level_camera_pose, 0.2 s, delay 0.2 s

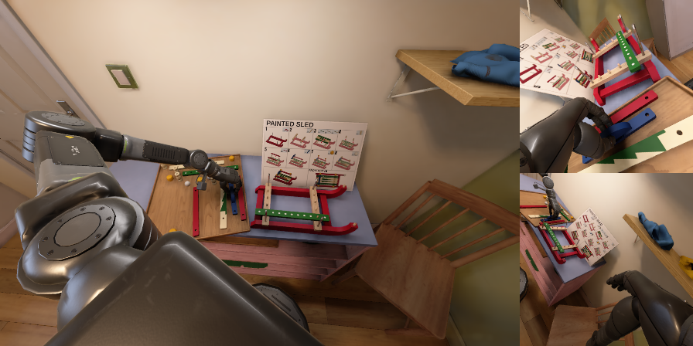R 600 249 91, 0 100 0, -35 0 94, 96, tips 15 -12 123, 21 106 124, 4 106 125, -13 107 122, -28 104 102. L -121 614 433, 0 100 -1, -98 0 -20, 8, tips 15 -34 124, 24 -58 125, 6 -57 125, -9 -40 58, -21 -40 53. Base. Head 34 49. Camera 658, 0 75 66, 100 0 0
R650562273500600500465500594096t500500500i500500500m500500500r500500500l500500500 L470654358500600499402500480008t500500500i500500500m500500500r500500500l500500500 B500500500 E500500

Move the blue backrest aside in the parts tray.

L465640357500600499402500480000t501488496i499505498m500505497r499498498l500499499 E499500
